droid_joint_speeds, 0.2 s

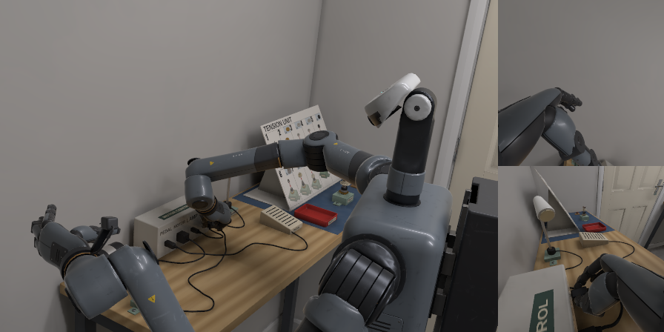R joints 71 62 -84 69 -124 92 -4, 618 -440 48, 49 -34 -80, -70 -70 -12, 0, tips 13 37 122, 25 59 125, 6 45 64, -14 43 57. L joints 19 23 30 123 76 -76 56, 560 271 359, 21 -97 -14, -98 -20 -7, 96, tips 17 13 122, 29 -106 124, 6 -107 125, -18 -107 121. Torso joints 656. Base. Camera -39 1118 866, 31 -88 -35, -93 -36 9

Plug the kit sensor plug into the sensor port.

[0.01, -0.09, 0.01, -0.16, -0.01, -0.03, -0.07, 1.00, 0.000, 0.000, 0.000, 0.000, 0.000, 0.000, 0.000, 0.000, 0.000, 0.000, 0.000, 0.000, 0.00, 0.00, -0.01, -0.01, -0.01, 0.00, 0.00, 0.00, 0.000, 0.000, 0.000, 0.000, 0.000, 0.000, 0.000, 0.000, 0.000, 0.000, 0.000, 0.000, 0.000, 0.000, 0.000, 0.00]
